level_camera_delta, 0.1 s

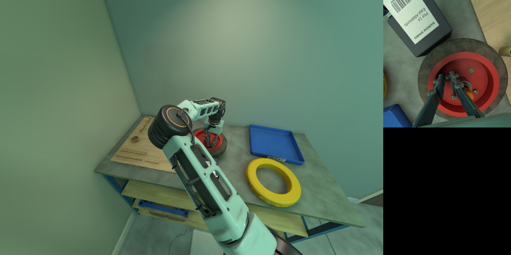R 121 602 537, 0 100 0, -91 0 40, 17. Base. Camera 1593, 0 65 76, 100 0 0

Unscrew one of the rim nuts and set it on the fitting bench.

R500503500500500500499 B500500500
